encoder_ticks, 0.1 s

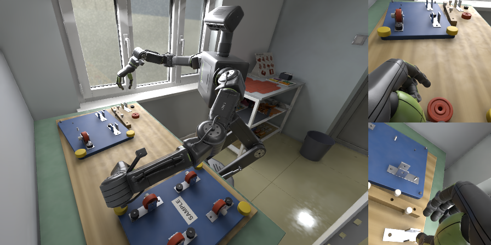R joints 75 46 -66 100 63 -73 31, 557 -179 174, 0 0 -100, 94 33 0, 27, tips 15 26 125, 21 67 125, 4 68 125, -13 68 122, -28 70 109. L joints 56 58 -56 40 125 -97 -54, 438 434 62, -45 -46 -77, -71 71 -1, 40, tips 15 -9 124, 15 -85 125, 6 -44 74, -10 -40 66, -22 -39 60. Torso joints 342. Base. Camera 364 882 565, -16 -84 -52, -99 14 8
2903,2577,1300,3187,2768,1221,2406,27,15,26,125,21,67,125,4,68,125,-13,68,122,-28,70,109,2690,2708,1416,2506,3470,943,1429,40,15,-9,124,15,-85,125,6,-44,74,-10,-40,66,-22,-39,60,342,0,0,2048

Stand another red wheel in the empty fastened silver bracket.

2903,2577,1300,3188,2768,1221,2406,26,15,26,125,21,67,125,4,67,125,-13,68,122,-28,70,109,2673,2712,1419,2517,3474,955,1425,40,15,-9,124,15,-85,125,6,-44,74,-10,-40,65,-21,-39,60,342,0,0,2048
